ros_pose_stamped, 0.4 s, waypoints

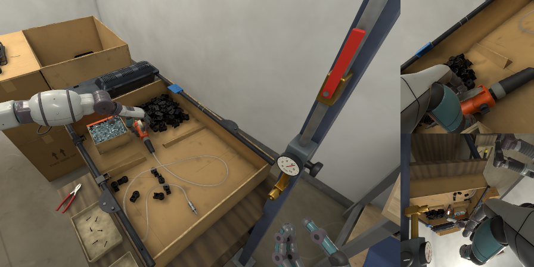R 732 -317 410, 51 84 20, -51 47 -72, 18, tips 21 39 153, 29 77 155, 6 77 154. L 826 507 32, 4 -1 -100, -97 22 -4, 33, tips 20 -33 153, 29 -86 155, 7 -87 155. Camera 481 -291 853, 49 49 -72, 71 -70 0
right_pose: {position: {x: 0.7323, y: -0.3171, z: 0.4104}, orientation: {x: -0.507, y: 0.381, z: 0.078, w: 0.769}}
right_gripper: {position: 0.0182}
right_thumb: {thumb_x: 0.0214, thumb_y: 0.0388, thumb_z: 0.1531}
right_index: {index_x: 0.0294, index_y: 0.0774, index_z: 0.1548}
right_middle: {middle_x: 0.0061, middle_y: 0.0775, middle_z: 0.1543}
left_pose: {position: {x: 0.8256, y: 0.5071, z: 0.0324}, orientation: {x: -0.625, y: 0.780, z: -0.017, w: 0.013}}
left_gripper: {position: 0.0335}
left_thumb: {thumb_x: 0.0196, thumb_y: -0.0326, thumb_z: 0.1530}
left_index: {index_x: 0.0294, index_y: -0.0858, index_z: 0.1548}
left_middle: {middle_x: 0.0066, middle_y: -0.0872, middle_z: 0.1545}

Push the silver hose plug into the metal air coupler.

right_pose: {position: {x: 0.7322, y: -0.3173, z: 0.4104}, orientation: {x: -0.507, y: 0.381, z: 0.078, w: 0.769}}
right_gripper: {position: 0.0184}
right_thumb: {thumb_x: 0.0215, thumb_y: 0.0388, thumb_z: 0.1521}
right_index: {index_x: 0.0295, index_y: 0.0773, index_z: 0.1548}
right_middle: {middle_x: 0.0061, middle_y: 0.0767, middle_z: 0.1545}
left_pose: {position: {x: 0.8257, y: 0.5070, z: 0.0304}, orientation: {x: -0.625, y: 0.780, z: -0.021, w: 0.016}}
left_gripper: {position: 0.0365}
left_thumb: {thumb_x: 0.0196, thumb_y: -0.0317, thumb_z: 0.1530}
left_index: {index_x: 0.0296, index_y: -0.0878, index_z: 0.1551}
left_middle: {middle_x: 0.0066, middle_y: -0.0882, middle_z: 0.1546}
